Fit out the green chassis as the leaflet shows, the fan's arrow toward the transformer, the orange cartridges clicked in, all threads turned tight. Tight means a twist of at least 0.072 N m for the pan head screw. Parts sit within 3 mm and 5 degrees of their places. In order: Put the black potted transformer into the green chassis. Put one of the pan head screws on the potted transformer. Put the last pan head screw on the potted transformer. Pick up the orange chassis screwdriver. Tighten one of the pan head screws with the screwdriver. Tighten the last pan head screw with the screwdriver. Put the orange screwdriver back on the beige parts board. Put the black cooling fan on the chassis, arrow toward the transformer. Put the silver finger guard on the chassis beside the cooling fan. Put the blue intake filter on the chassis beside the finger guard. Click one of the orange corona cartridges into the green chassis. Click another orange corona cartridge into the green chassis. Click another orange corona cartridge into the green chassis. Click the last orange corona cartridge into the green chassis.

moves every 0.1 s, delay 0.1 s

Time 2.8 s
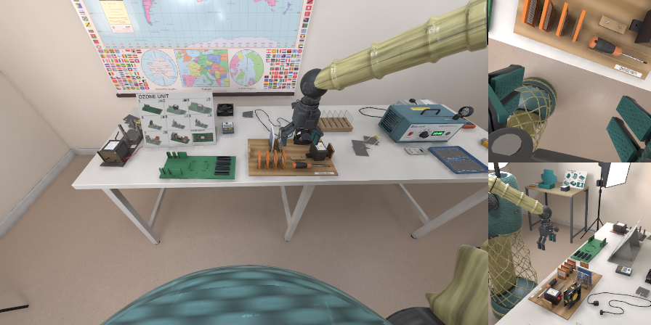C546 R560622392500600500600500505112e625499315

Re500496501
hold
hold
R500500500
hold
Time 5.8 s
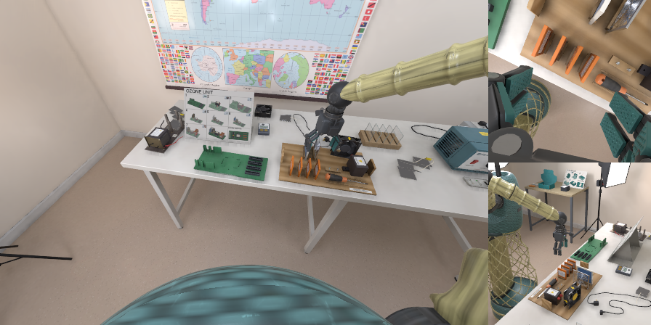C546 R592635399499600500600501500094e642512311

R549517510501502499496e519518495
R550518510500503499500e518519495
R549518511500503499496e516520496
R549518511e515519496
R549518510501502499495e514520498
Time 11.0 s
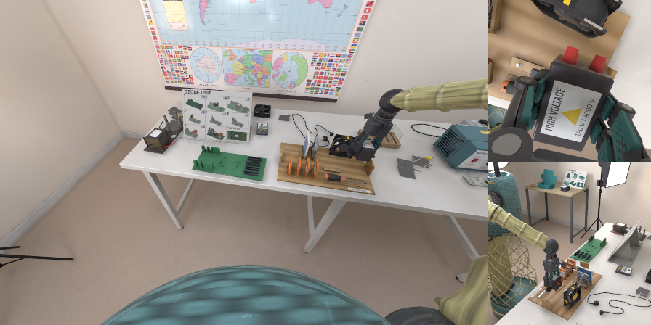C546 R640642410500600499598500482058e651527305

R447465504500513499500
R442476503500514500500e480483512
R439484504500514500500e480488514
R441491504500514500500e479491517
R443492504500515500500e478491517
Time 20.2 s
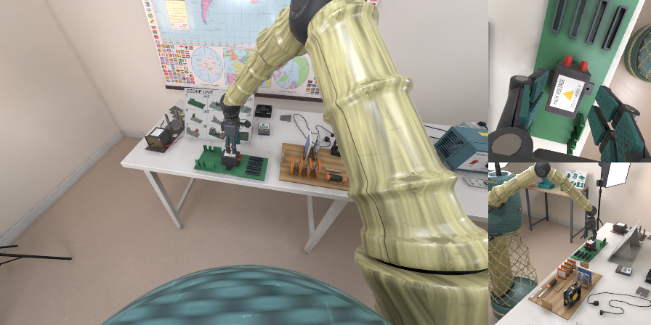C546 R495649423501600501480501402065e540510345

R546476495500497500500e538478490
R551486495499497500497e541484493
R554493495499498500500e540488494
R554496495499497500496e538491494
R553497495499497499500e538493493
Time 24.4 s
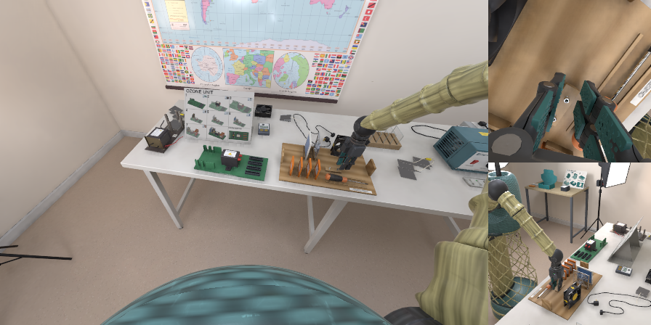C546 R632675409500600500506500400024e634527329

R499510499
R499507500e502506502
Re502503500
hold
R499500499500500500476
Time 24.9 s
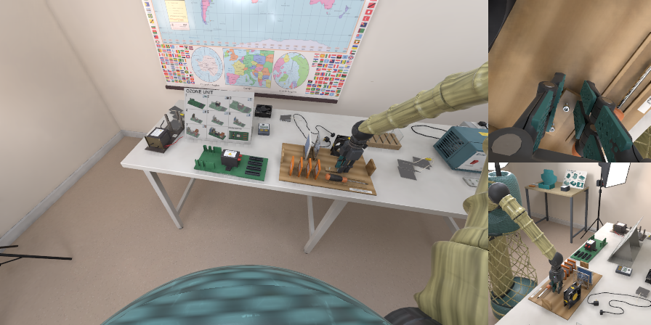C546 R632678409500600500506500400024e634529330

R499499499
hold
hold
hold
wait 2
R499493500
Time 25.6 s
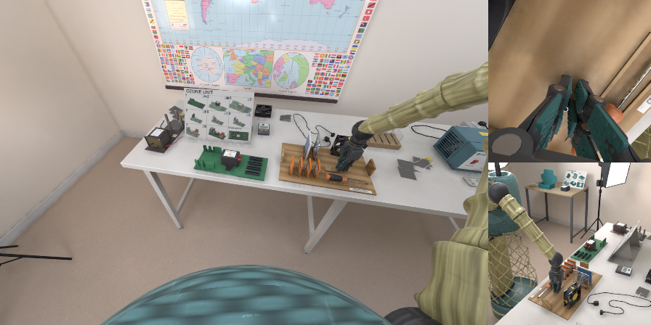C546 R632678409500600500506500400008e634529330

R499485500
R499472499e502483488
R499460499e502477484
R496451500500499500500e500472481
R491448501500498500500e498471481
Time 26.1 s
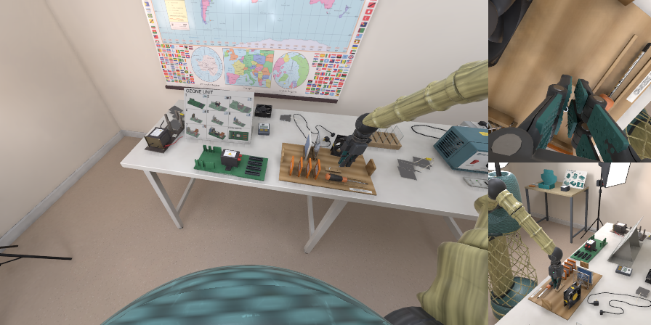C546 R632664409500600500506500400008e635519323

R482451503499495499500e493473485
R473456505499493499500
R462465508499491500500
R454475509499488500500e483487504
R450486510500487500500e481493510
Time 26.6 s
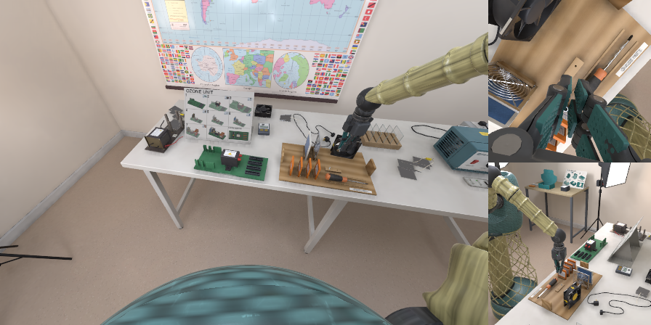C546 R618641412501600500518500402008e628507320

R448494511500486500500e479497514
R448499511500486501500e478501517
R447501511500486501500e477502517
R447501511500487500500e477503517
R447501511500487500500e477504518
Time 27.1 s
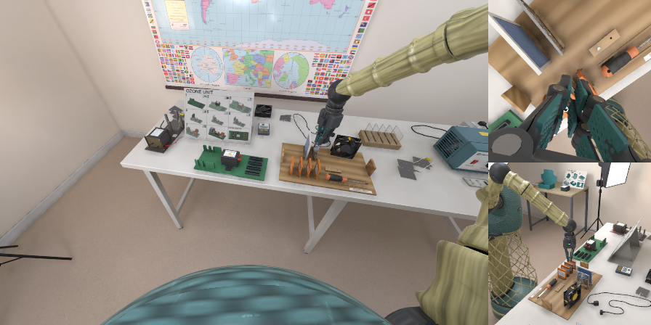C546 R589639418501600500543499410008e615506329

R447500511500486501500e476504517
R447501511500486501500e475506517
R447501511501486500500e474507517
R447501511501486500500
R448501510500487501500
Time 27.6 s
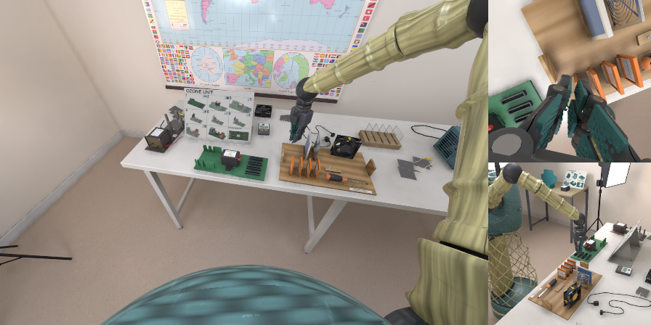C546 R561640424501600500565499424008e600509338

R448501510500487501500e473510516
R447501511501486500500e473511516
R447501511500486500500
R447501511500486501500
R448501511501486501500
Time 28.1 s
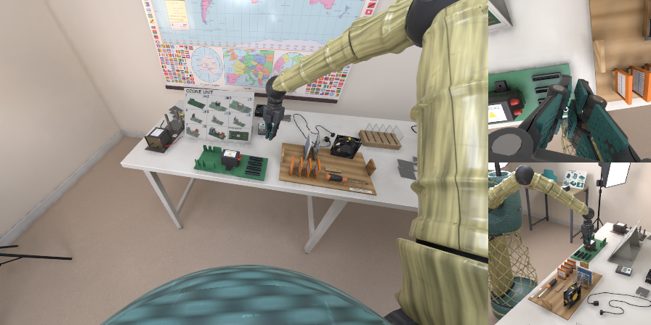C546 R532640431501600500583499444008e583516347

R448502511501486500500e469515514
R448503511500487500500e469518514
R449510511500487500500e469522514
R451518511501487501500
R458529509501489501500
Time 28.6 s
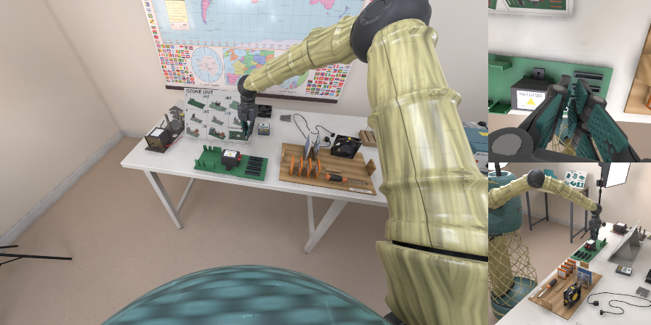C546 R504643437501600500594499467008e565527356

R466537507501492500500
R477541504501494500500
R487540502e488529510
R495533501501499501500
R500526500500499501500
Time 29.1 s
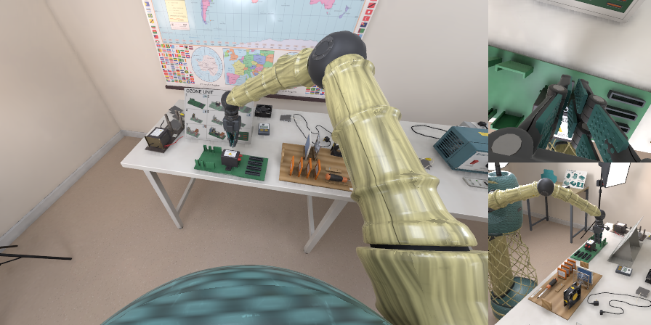C546 R490663440501600500598499478008e555542361

R501517500
R500512500
R500507500
hold
R501501499
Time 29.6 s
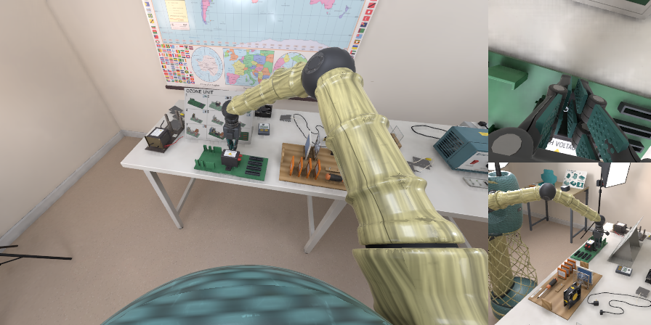C546 R490671440500600500598500479008e554546363

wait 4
R500500500
hold
hold
R500501500
R501502501
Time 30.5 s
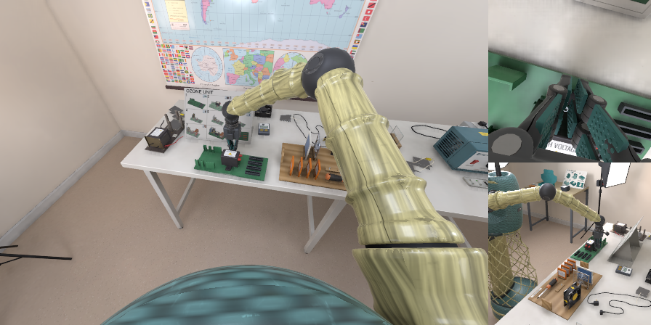C546 R490671440500600500598500479008e554547363

R501503501
R501504500
R501504500501501499500
R501504500
R500504500500500500500
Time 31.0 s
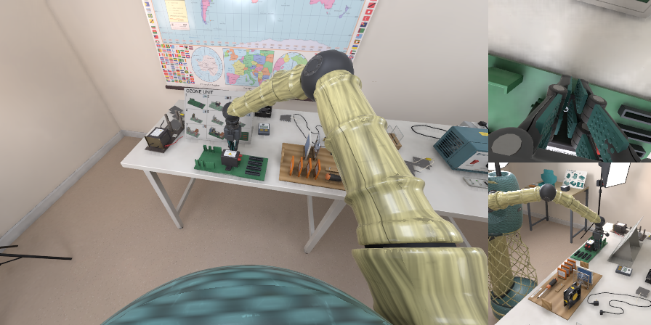C546 R491673440501600501598499478008e553548363

R499505500
R500505500
R500504500
R500504500
R500504500
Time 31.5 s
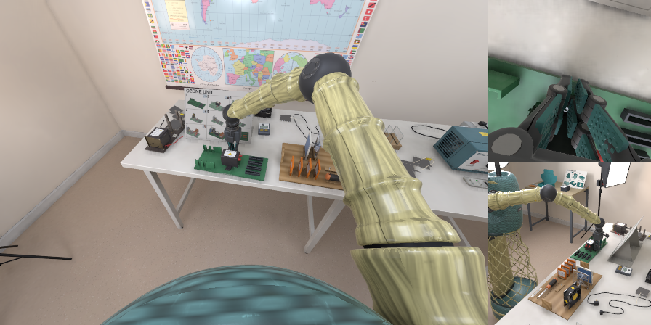C546 R491676440501600500598499478008e553550363

R500504500
hold
R500500500
hold
hold
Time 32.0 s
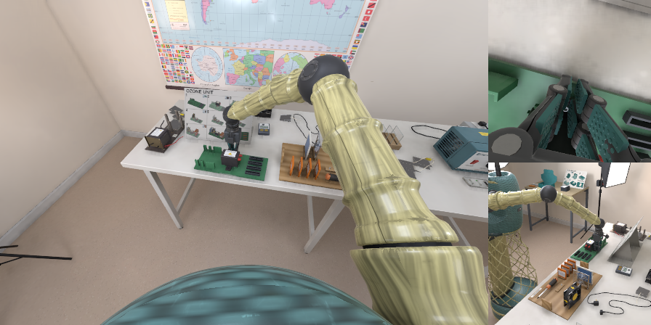C546 R491677440501600500598500478008e553550364

hold
hold
hold
R500500500500500500510
R500500500500500500508
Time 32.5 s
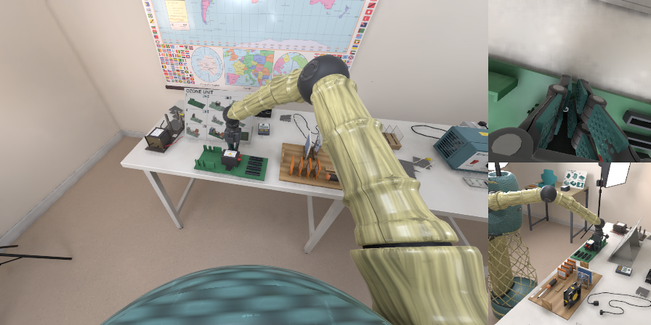C546 R491677440501600500598499478008e553550364

hold
hold
hold
hold
R500499500
R500495500
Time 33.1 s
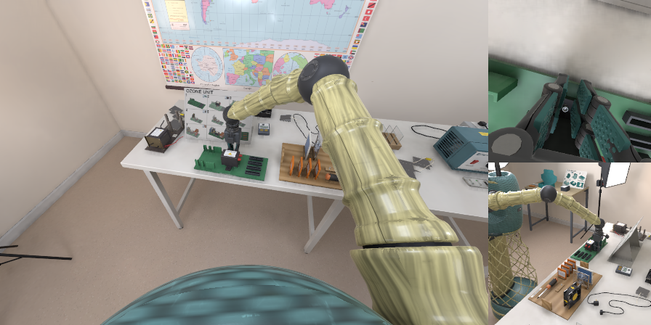C546 R491677440501600500598499478016e553550363

R500489500
R500477500
R500464500
R502455499e509472492
R505450498500502500500e512468490
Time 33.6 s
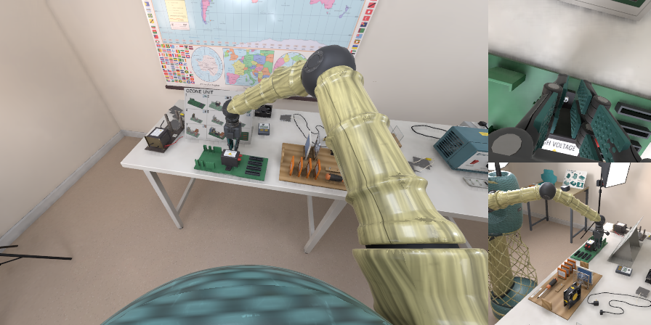C546 R491665440501600501598500478016e555540361

R513450496500504500500e516466488
R523454494499507500500e521465486
R534464492499510500500e528468485
R543474490500513500503e531471485
R548486488500515500503e532476486
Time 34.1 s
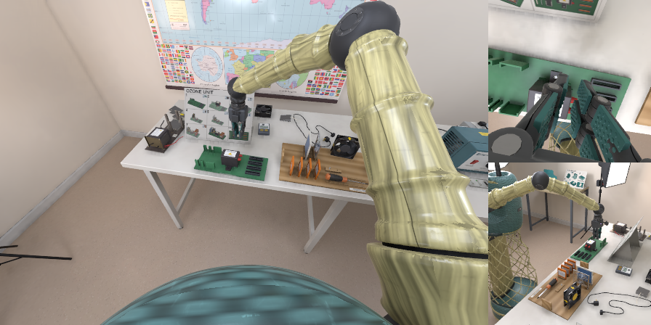C546 R503642437500600501594500466016e568522353

R551494488499516500500e532481487
R552501487499515500500e531485488
R551503488499515499500e529488488
R552503488499516499500e528489487
R551504488500516500500e528489486
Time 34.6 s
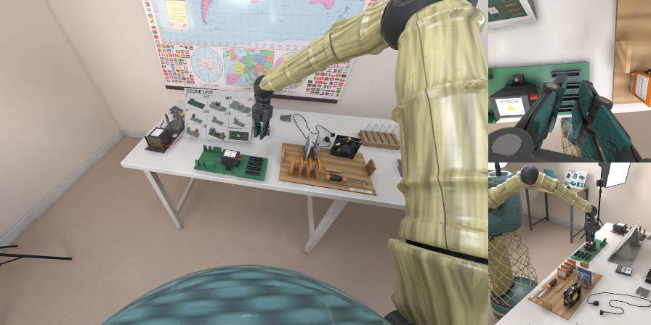C546 R531640431501600501580500440019e585513346

R551503487500515500500e527490486
R551503487500515500503e526491486
R551503488500516499500e525492486
R551504488499516499500
R551504488499515500500
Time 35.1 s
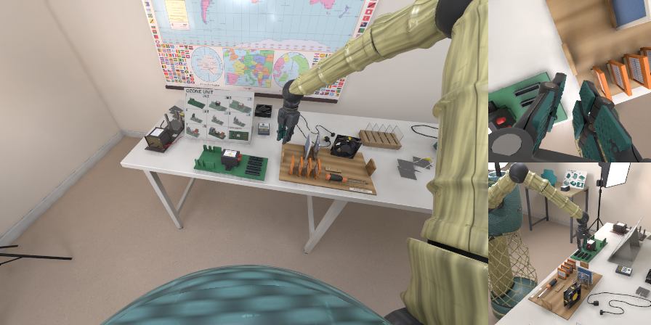C546 R559642424500600501559500419022e599508338

R551504488500515500500e524495486
R551503487500516499500e524495485
R551503487500516499500e523496486
R551504488500516500500e522497486
R550505488500515500503e522499486
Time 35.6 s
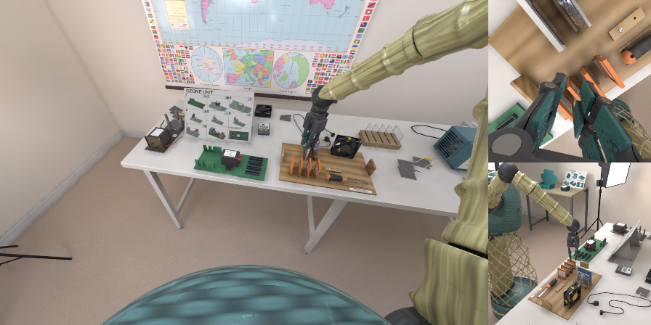C546 R587645417500600501533501406022e613506330

R549511488500515499503e520503490
R546517489500514499500
R536526491499511500500
R523533494500507500500
R512532498500504499500
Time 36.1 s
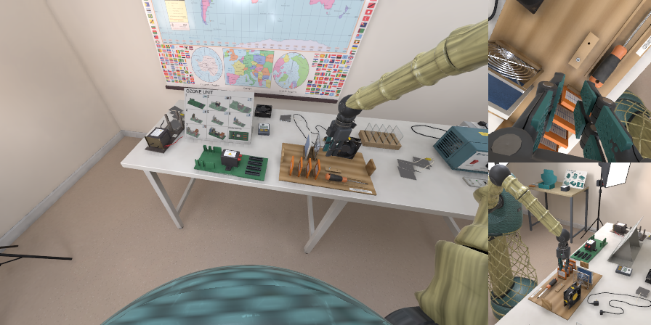C546 R611655411500600500509500400025e622512328

R505526499500502499500e501515510
R501518499
R500512498
R500507499
R499503500
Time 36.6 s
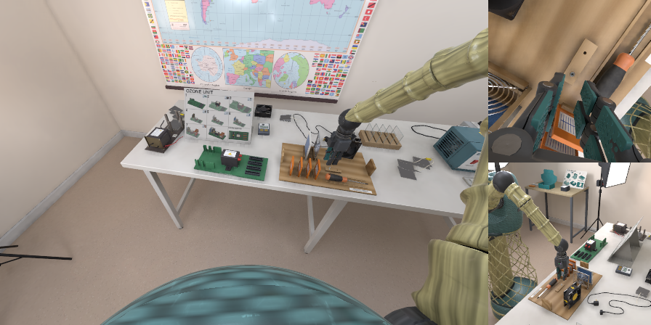C546 R613666411500600500506500400025e622517332

hold
hold
hold
R500500500
hold
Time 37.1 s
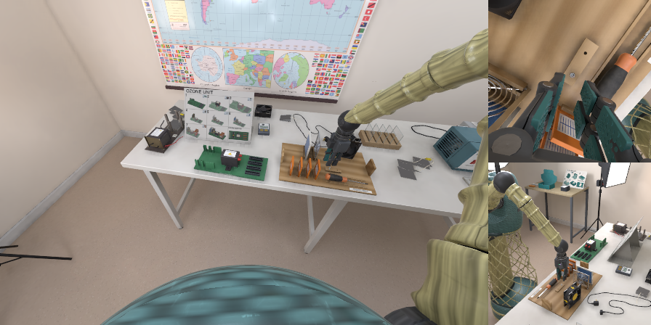C546 R613667411501600500506500400025e622517332

R499500500
hold
hold
R499504500
R499509500
R499515500
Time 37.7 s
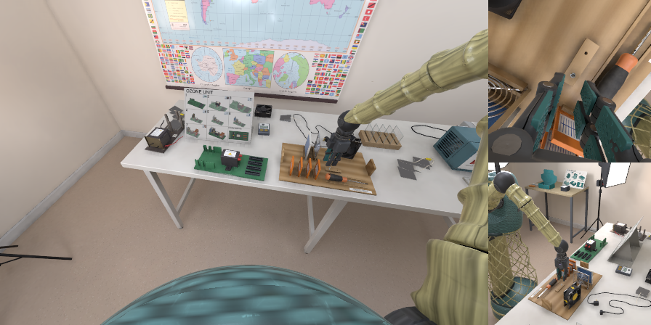C546 R613668411501600500506500400025e621519334

R499518499
R499517499
R500513500
R500509500e503508503
R499506500
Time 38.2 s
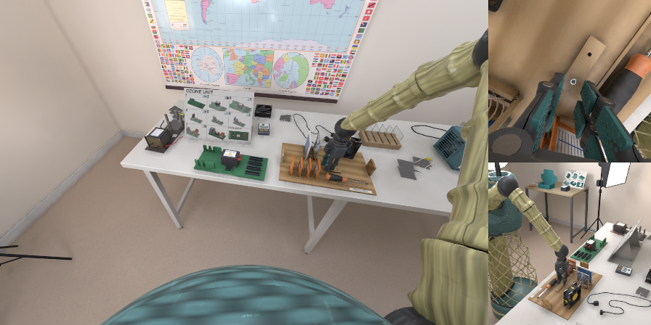C546 R613677411501600500506500400025e621524337

hold
R499501500
R499500500500500500475
hold
hold
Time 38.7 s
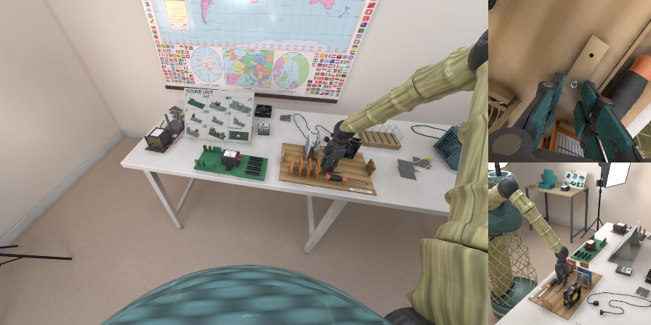C546 R613678411501600500506500400021e621525337

hold
hold
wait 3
R499499499
hold
hold
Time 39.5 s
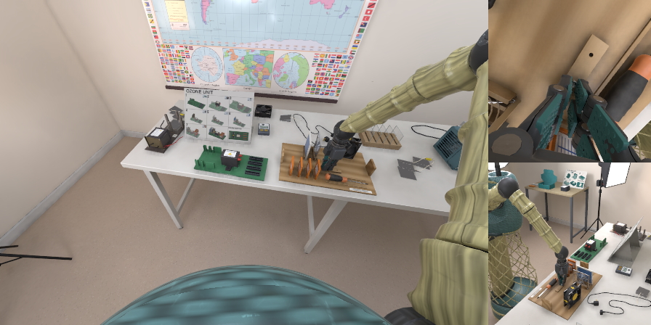C546 R613678411501600500506500400008e621525337

R500492500
R500483499
R499469499
R498457499e503475482
R495450499499499500500e503472479
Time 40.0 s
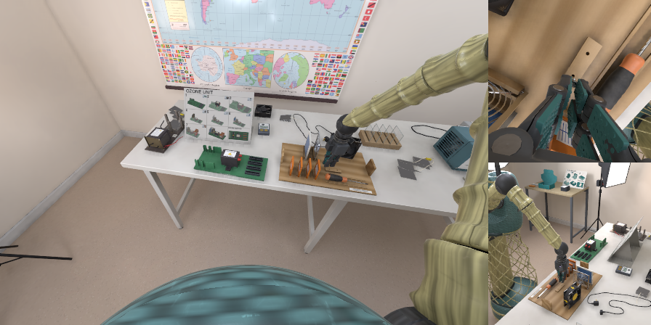C546 R613666411500600501506501400008e622517332

R491447499499497500500e499470478
R480450500499494500500e494471482
R468457499499491500500e490475486
R458467499500489500500e484480493
R450478499500486500500e481485499
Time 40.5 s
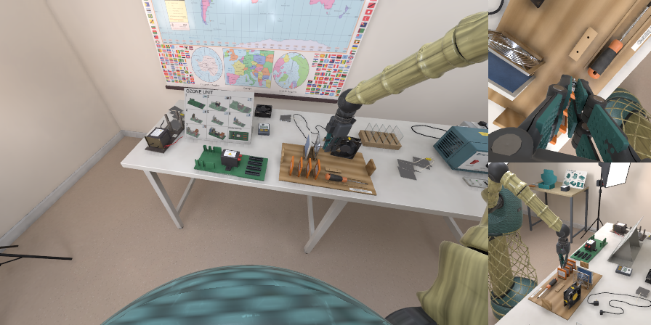C546 R600641410500600501519501402008e618502323

R446489499499485500500e479492506
R444496499499484500500e478496510
R444500498500484500500e478498511
R443501498500484501500e477499512
R444502498500484501500e476501513
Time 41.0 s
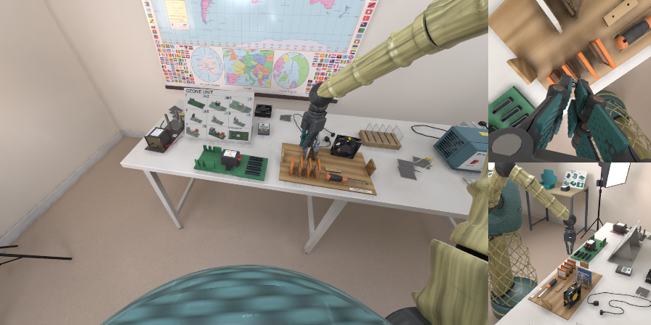C546 R569639410501600500547500412008e604499328

R444501498500484500500e476502513
R444501499500484500500e475503513
R444501499500484501500e474504513
R445501498500484501500e474505513
R445501498500484501500e473506513
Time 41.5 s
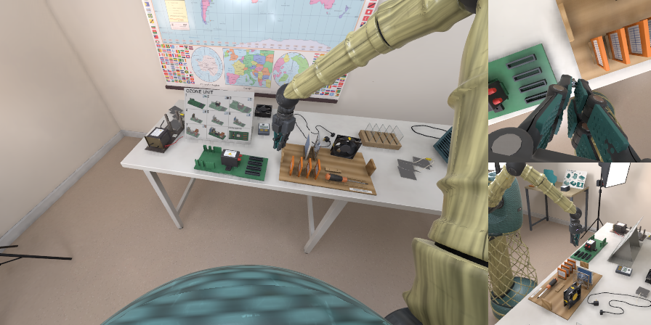C546 R539639409501600500572499430008e589501335

R444502498500485501500e472507513
R444501499500485500500e472508513
R444501499500484500500e471509513
R444503498500484501500e470511512
R445508498500484501500e469514513
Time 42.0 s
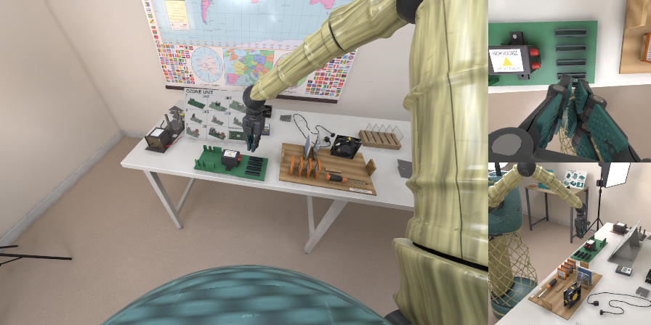C546 R509640408501600500589499454008e573505343

R448514498500485500500e468518515
R454525499500487500500e469523517
R461536499501489501500e470527517
R473542500501492501500e475529516
R484542500501495501500e481527514
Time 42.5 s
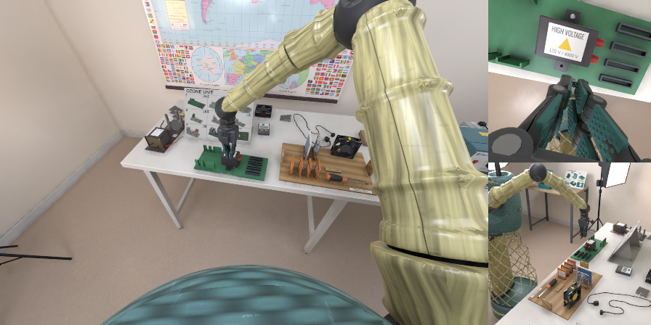C546 R486655408501600500597499476008e556518351

R493536499e487522511
R498528499e492517508
R500520500500500500500
R500513500
R500507500
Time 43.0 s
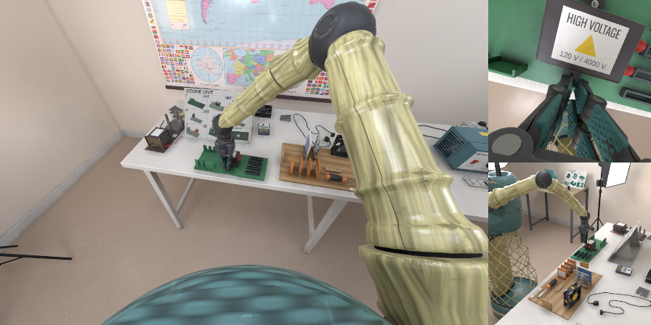C546 R483670408500600500598500478008e551527356

R501504499
hold
R500500500
hold
hold
hold
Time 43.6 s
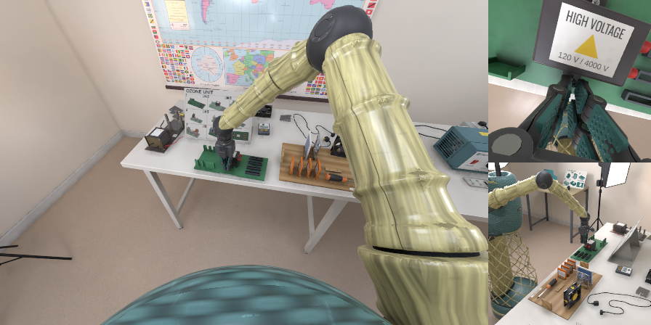C546 R483671408500600500598500478008e551528356

R500501499
R499503499
R499505500
R499505500501500500500
R499505500
R499504500
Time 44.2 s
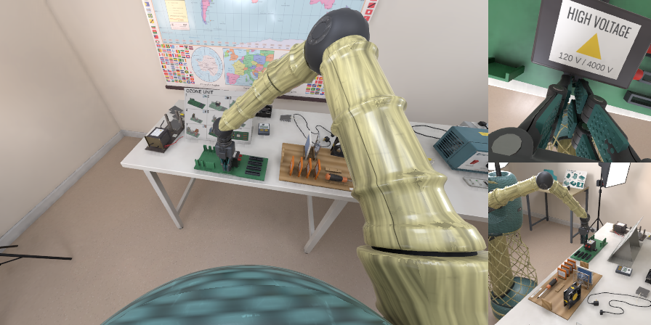C546 R483673407501600501598500478008e550529356

R500505500
R500505500
R500505500
R500505500
R500505500
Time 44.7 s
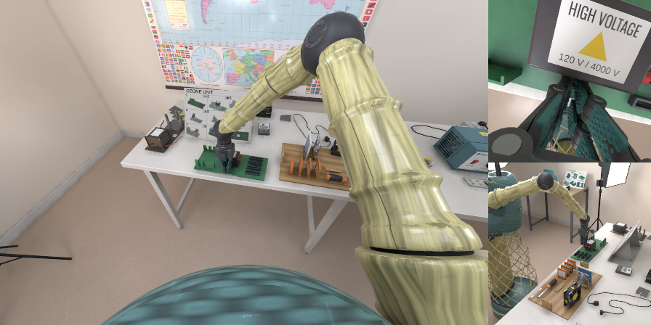C546 R483676408500600501598500478008e549531357

R500504500
hold
hold
hold
hold
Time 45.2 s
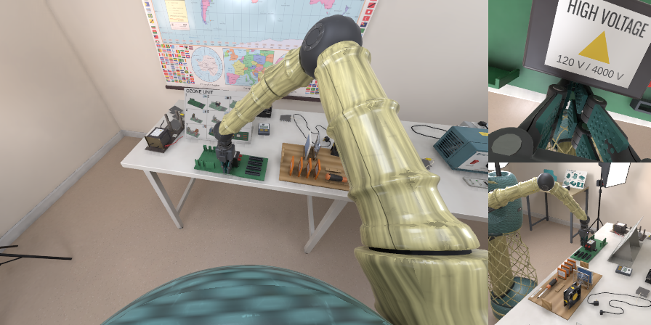C546 R483677408500600501598500478008e548532357

hold
hold
hold
R500500499500500500510
R500500499500500500508
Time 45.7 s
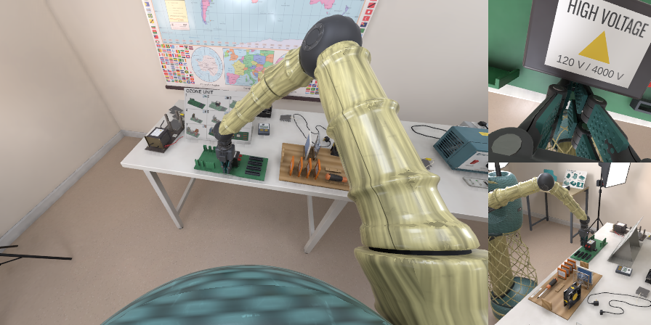C546 R483677408500600501598500478008e548532357

hold
R499500500
hold
hold
R500499500
